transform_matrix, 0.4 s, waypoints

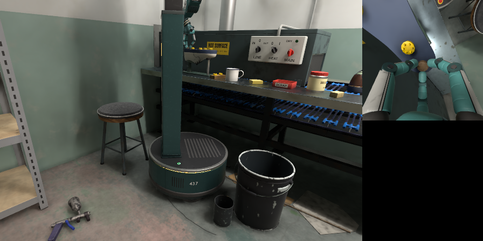R 44 508 884, 0 0 -100, -92 39 0, 24, tips 0 -20 152, 18 10 152, -17 10 152. Base. Camera -197 -1219 910, 11 93 -35, 99 -11 3
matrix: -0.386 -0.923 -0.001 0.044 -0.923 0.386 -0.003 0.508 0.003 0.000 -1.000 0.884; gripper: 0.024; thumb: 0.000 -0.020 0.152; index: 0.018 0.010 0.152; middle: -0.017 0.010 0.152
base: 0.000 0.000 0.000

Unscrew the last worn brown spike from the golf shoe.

matrix: 0.458 -0.889 -0.006 0.044 -0.889 -0.458 -0.003 0.507 0.000 0.007 -1.000 0.882; gripper: 0.007; thumb: 0.000 -0.012 0.149; index: 0.008 0.005 0.147; middle: -0.008 0.004 0.147
